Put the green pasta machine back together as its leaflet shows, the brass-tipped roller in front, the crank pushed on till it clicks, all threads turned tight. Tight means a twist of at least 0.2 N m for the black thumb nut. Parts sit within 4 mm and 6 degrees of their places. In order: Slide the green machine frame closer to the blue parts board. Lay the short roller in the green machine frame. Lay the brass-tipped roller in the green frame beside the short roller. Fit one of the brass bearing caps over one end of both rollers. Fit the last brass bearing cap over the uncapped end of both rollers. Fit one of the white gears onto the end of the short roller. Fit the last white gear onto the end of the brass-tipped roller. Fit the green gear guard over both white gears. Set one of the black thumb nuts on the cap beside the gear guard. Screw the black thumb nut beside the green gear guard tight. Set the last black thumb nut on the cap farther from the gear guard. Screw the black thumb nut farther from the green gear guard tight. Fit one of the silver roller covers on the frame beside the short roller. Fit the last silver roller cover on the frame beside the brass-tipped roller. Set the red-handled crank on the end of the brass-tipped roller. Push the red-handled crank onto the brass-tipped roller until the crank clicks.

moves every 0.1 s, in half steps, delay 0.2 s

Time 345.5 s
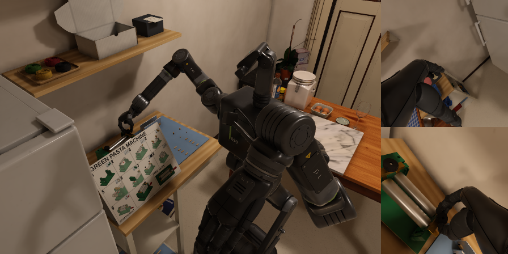C537 R407735553501600501404500530017t510529624i528558626m512565626r490541562l478541556e487646582 L513616325500600500577500564096t515512623i521394624m504394625r487393622l472396602e575631350

Rt508512497i494497498m495491498
Rt507513496i495496498m496491497
Rt506513496i496495498m497491497
Ri497494498
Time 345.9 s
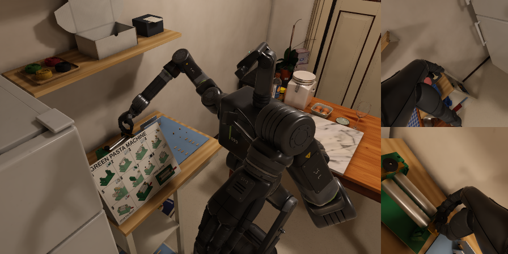C537 R407735554501600501404500530019t516529625i522564626m505562626r490541562l478541556e487646582 L513616325500600500577500564096t515512623i521394624m504394625r487393622l472396602e575631350

R501498497t503498500i499502500m497500500
Rt502495500i501504499m496503500
Rt500495500i502503499m497504500
Rt495496500i506500500m502506500
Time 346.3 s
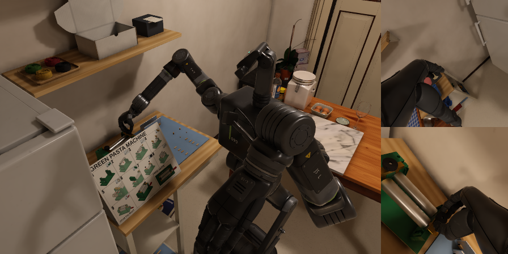C537 R407735554501600501404500530019t521529624i519566626m501560625r490541562l478541556e487646582 L513616325500600500577500564096t515512623i521394624m504394625r487393622l472396602e575631350

Rt490498500i509496500m508506500
Rt487500500i511493500m512506500
Rt490502500i507493500m510502500
Rt496506500i501493500m505498500
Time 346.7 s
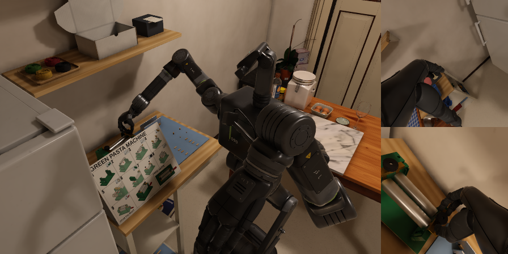C537 R407735553501600501405500530027t514524624i527566625m505567625r490541562l478541556e487646582 L513616325500600500577500564096t515512623i521394624m504394625r487393622l472396602e575631350

Rt502512499i496492499m500493499
Rt504514498i494492499m498491499
Rt507511498i496495499m498492498
Ri496496499
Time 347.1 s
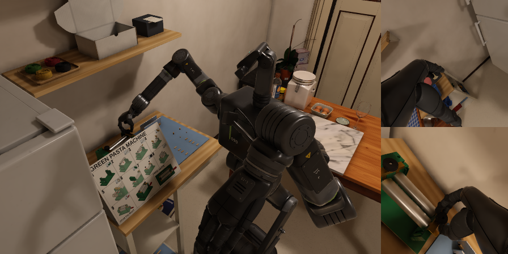C537 R407736553501600501405501530017t508529624i530558625m512566625r490541562l478541556e487646582 L513616325500600500577500564096t515512623i521394624m504394625r487393622l472396602e575631350

Rt508511497i496497498
Rt508511497i495497498m496492498
Rt508511497i495497498m495492498
Rt508512497i494497498m495491498
